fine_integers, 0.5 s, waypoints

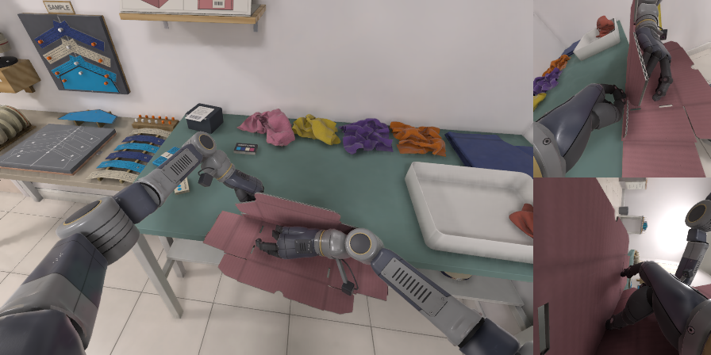R 534 31 817, 69 40 -61, -45 89 7, 95, tips 14 -7 124, 24 99 126, 6 106 125, -10 40 66, -21 39 59. L 592 120 840, -21 -12 -97, -18 98 -8, 0, tips 33 -83 88, 31 -97 125, 6 -40 64, -10 -38 58, -22 -37 54. Base. Head 8 42. Camera 115 11 1420, 74 10 -67, 14 -99 0
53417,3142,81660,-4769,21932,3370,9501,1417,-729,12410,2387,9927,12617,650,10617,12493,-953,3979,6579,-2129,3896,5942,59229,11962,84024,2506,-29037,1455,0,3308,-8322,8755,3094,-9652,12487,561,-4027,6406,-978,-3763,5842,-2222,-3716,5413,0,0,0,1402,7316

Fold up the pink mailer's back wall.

53884,3205,80424,-5812,26060,2039,8060,2097,-583,12436,2723,9192,12727,646,10623,12488,-960,3996,6580,-2117,3909,5944,62080,12320,85028,3108,-29465,1116,0,3267,-7843,9381,3168,-8109,12662,558,-4029,6397,-984,-3768,5835,-2209,-3719,5403,-19,7,10,1391,7313
